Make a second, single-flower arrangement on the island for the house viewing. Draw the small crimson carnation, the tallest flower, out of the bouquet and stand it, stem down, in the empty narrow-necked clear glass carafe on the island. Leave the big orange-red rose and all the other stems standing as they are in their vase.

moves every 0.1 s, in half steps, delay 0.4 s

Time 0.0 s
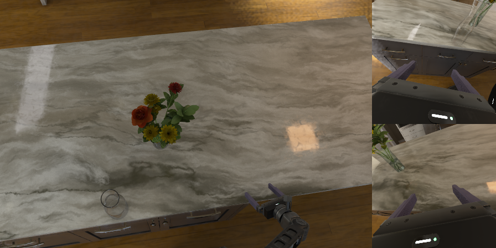C566 R602864334466563570593511536110e562783246 L404864232499568573600501500110e480789156

hold
R500494500 L500494500
R500480500e500482500 L500480500e500482500
R500464500e500464500 L500464500e500464500
R501454502e500456500 L500454500e502456499
R500454500e499458498 L503452501e502458499
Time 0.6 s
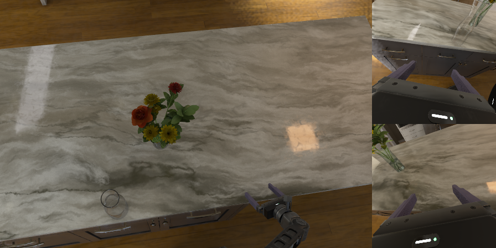C566 R602864334466563570593511536110e562783246 L404864232499568573600501500110e480789156

R502458499e500458500 L503456501e502458499
R502468499e505458504 L500468500e497458502
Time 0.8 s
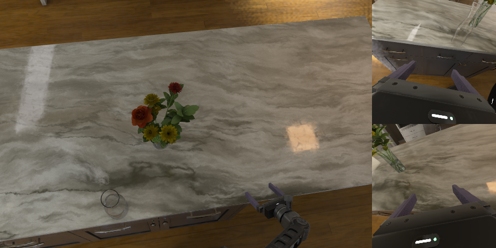C566 R602861334466563570593511536110e562782245 L404861232499568574600501500110e480788156

hold
L500498500
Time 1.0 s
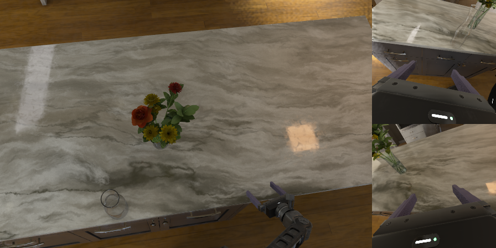C566 R602856334466563570593511536110e562777245 L404856232499568573600501500110e480783156

hold
hold
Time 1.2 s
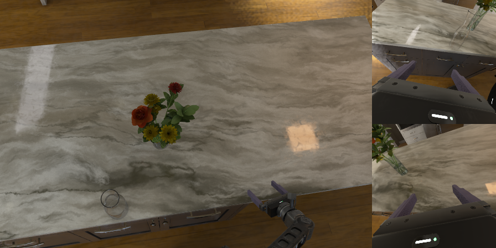C566 R603851334466563570593511535110e562773245 L405851231499568573600501500110e480778156

hold
R494492513502498503500
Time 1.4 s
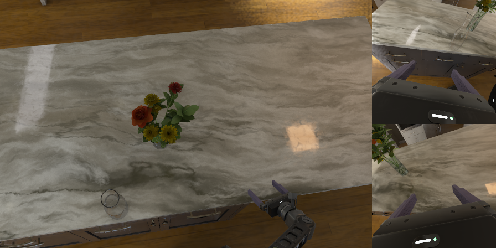C566 R603851334466563570593511536110e562769246 L405851232500568573600501500110e480775156

R485484525505494509500
R476472542508488514500
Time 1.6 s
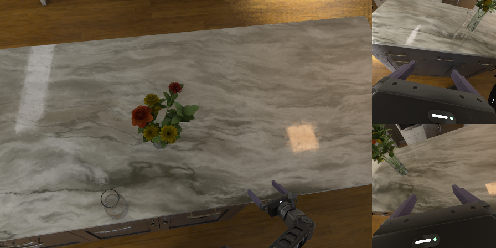C566 R602850334466563570593511536110e562770246 L404851232499568573600501500110e480775156

R469462558511484519500
R462456569512480523500e552502537
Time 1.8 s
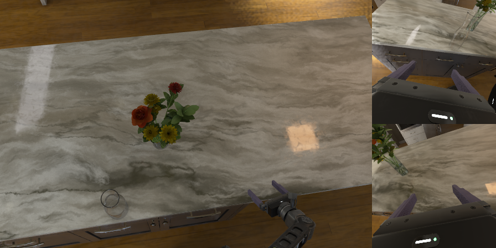C566 R602850334465563570593511536110e562770246 L404851231499568573600501500110e480775156

R455450578512478523496e563506532
R453448581509480523500e566510533
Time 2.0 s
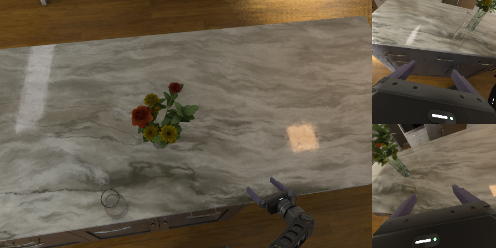C566 R600848337461560570591514539110e564770247 L404851231500568574600501500110e480775156

R455448580506482522495e560512539
R455448580505482520500e551514546
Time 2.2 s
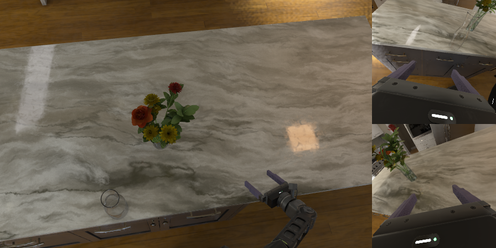C566 R596844344452553569587519546110e568769250 L404851231500568574600501500110e480775156

R455450580501484518495e539516554
R455452580499488514500e527516556
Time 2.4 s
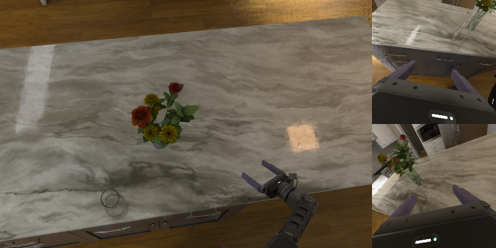C566 R591838353441546567580525554110e575770254 L404850232500568574600500500110e480775156

R454452579497490511500e514514559
R450452576492492507500e500510563
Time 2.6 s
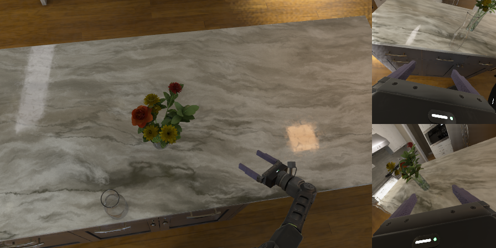C566 R586832362433540563574530560105e582771258 L404851232500568574600501500110e480775156

R449452575490494503497e480508568
R446454574491496501500
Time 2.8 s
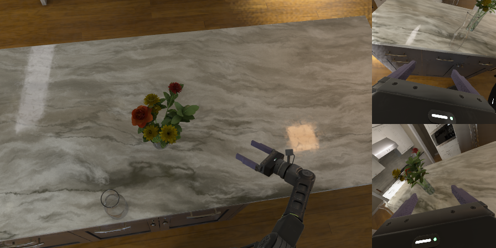C566 R581827371427536558568535564103e587773264 L405851232500568573600500500110e480775156

R444454570491500496500
R445452568490504492500
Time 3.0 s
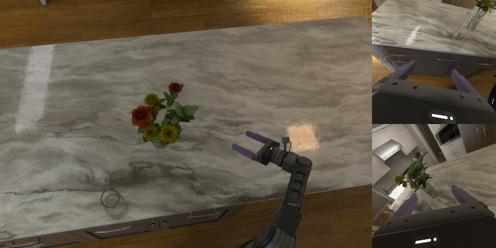C566 R576822380423534554564539566103e588775271 L405850232500568573600501500110e480775156

R444450566490508487496
R443452564491514485500
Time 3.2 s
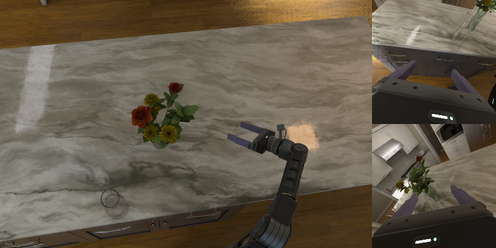C566 R572818386422536551562541567100e586776279 L405850232499568573600501500110e480775156

R439452562493518484500
R434454558494524482500
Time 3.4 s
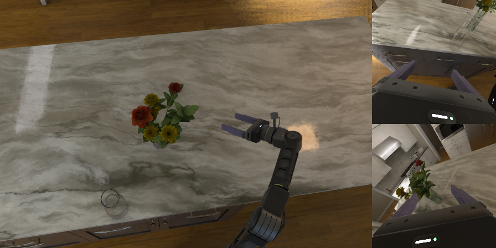C566 R565813394422539549562543565100e582777286 L404851232499568573600501500110e480775156

R428460552496528481497
R423468543499530479500
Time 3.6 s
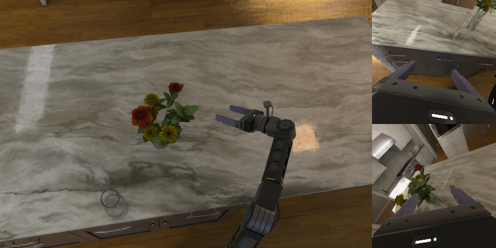C566 R557807404426547549567542561096e578778291 L404851232499568573600501500110e480775156

R420480534503528477500
R422488521507528477500e457490486
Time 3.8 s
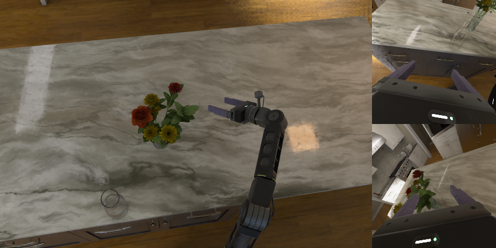C566 R551802411433553552574540554096e575779294 L404851232499568573600501500110e480775156

R427498513510526478500e451490480
R440502505511520479500e441490479
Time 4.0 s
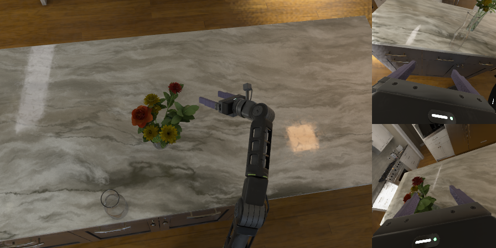C566 R542798416443558558582535545093e571779295 L404851232499568573600501500110e480775156

R459502501510514482497e427494476
R468500498510512485500e420498475
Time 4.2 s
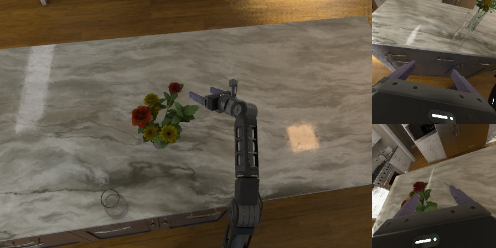C566 R533796420455562564589527537093e567779296 L404851232499568573600501500110e480775156

R467500496510512485500e412506473
R464502494513514483500e400514469
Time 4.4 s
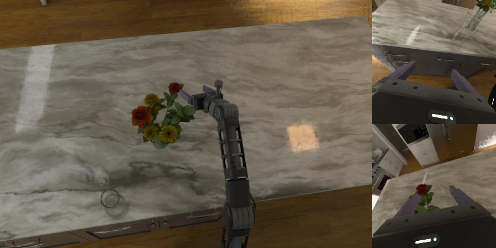C566 R525797421466563570594518529093e561777294 L404851232499568573600501500110e480775156

R465500493513514483500e404522468
R477498493511510487500e427520476
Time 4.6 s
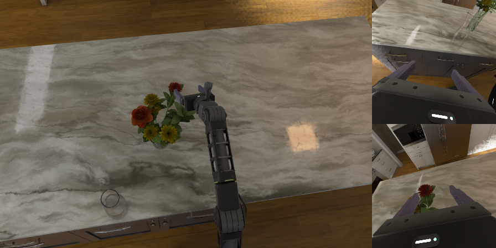C566 R521797421473562574596511525093e553777291 L404851232499568573600501500110e480775156

R491500496508506493500e457514486
R497500499
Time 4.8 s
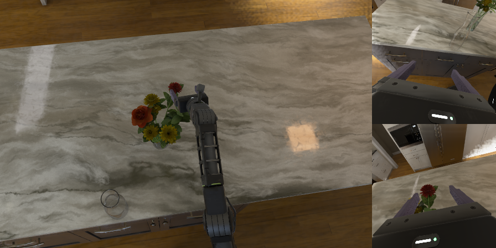C566 R517797421480561577598504521090e544777289 L404851232499568573600501500110e480775156

R502500499502502499500
R502500499
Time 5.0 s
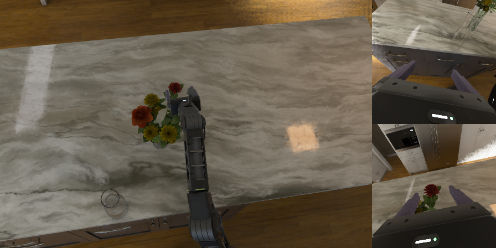C566 R513797420488558581599497516090e533779285 L404851232499568573600500500110e480775156

hold
hold
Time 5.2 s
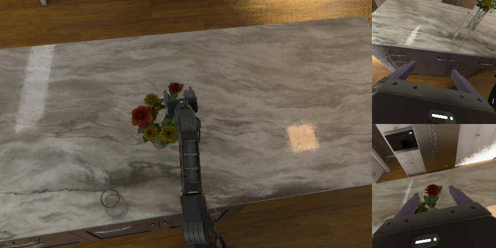C566 R512797420490556582599495515090e528781283 L404851232499568573600500500110e480775156

R502498499
R502502503500500500497
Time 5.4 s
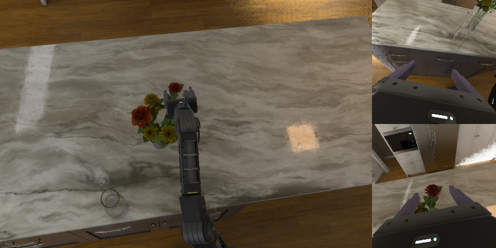C566 R512797420491556583599495514090e527781283 L404851232499568573600501500110e480775156

R502512515e490514518
R500522528e485520530
R498532540e490524541
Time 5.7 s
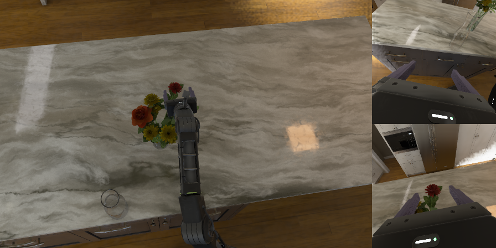C566 R512797420491556583599495514090e527781283 L404851232500568573600500500110e480775156

R502534546500500500500e496524544
R500532542500498500497
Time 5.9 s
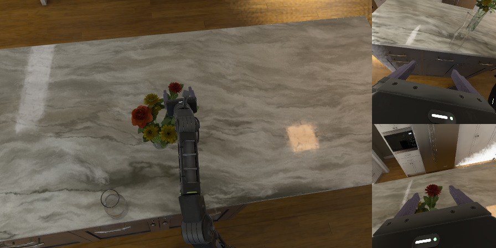C566 R512798421491556583599495514090e527782283 L404851232500568573600500500110e480775156

R497526534
R499520526501500502497
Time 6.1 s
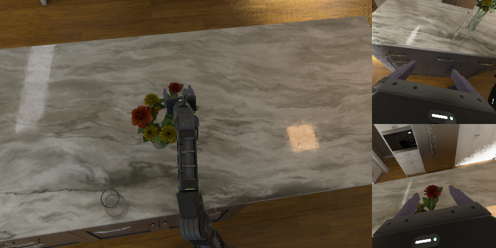C566 R511801425491556582599495514088e525784286 L404851232500568573600500500110e480775156

R501514518
R501506509500500500497
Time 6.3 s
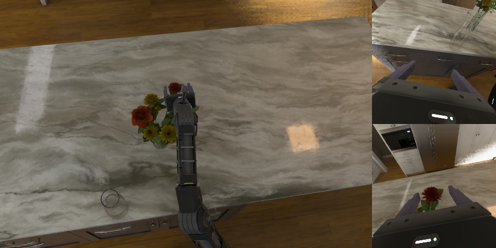C566 R511805430492557582599494514084e525787291 L404851232500568573600500500110e480775156

R502500503
R500498500500500500497
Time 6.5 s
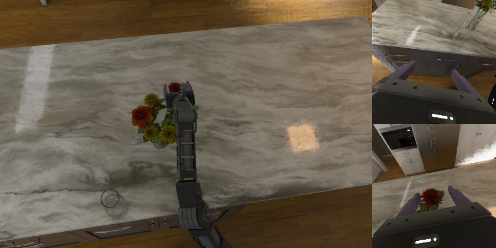C566 R511808434491557582599494515081e525789295 L404851232499568573600501500110e480775156

hold
R501500497500500500497
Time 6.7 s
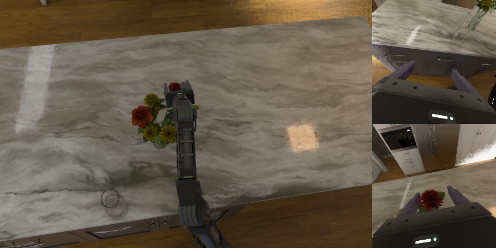C566 R511810436491557582599495514078e525791298 L404851232500568573600500500110e480775156

R503498498
R503498498501500502497
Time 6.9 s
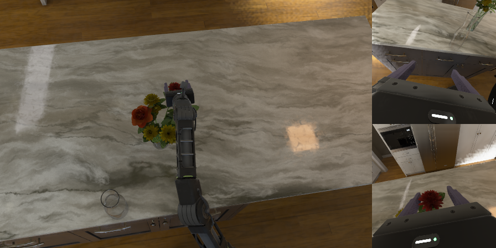C566 R511809436491557582599494514075e525791299 L404851232500568573600500500110e480775156

hold
R501498497500500500497
